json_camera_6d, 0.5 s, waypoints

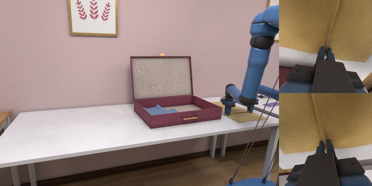R 985 161 1663, -2 97 25, -32 -24 92, 13. L 746 176 1586, -1 97 25, 31 24 -92, 12. Base. Camera 566, 2 -97 -25
{"right": {"position": [0.985, 0.161, 1.663], "rotation": [-0.948, 0.063, -0.311, -0.317, -0.243, 0.917], "gripper": 0.013}, "left": {"position": [0.746, 0.176, 1.586], "rotation": [0.949, -0.066, 0.308, 0.314, 0.241, -0.918], "gripper": 0.012}, "base": [0.000, 0.000, 0.000]}

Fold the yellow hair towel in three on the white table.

{"right": {"position": [0.982, 0.162, 1.673], "rotation": [-0.948, 0.063, -0.311, -0.317, -0.242, 0.917], "gripper": 0.005}, "left": {"position": [0.743, 0.177, 1.595], "rotation": [0.949, -0.064, 0.308, 0.315, 0.240, -0.918], "gripper": 0.006}, "base": [0.000, 0.000, 0.000]}
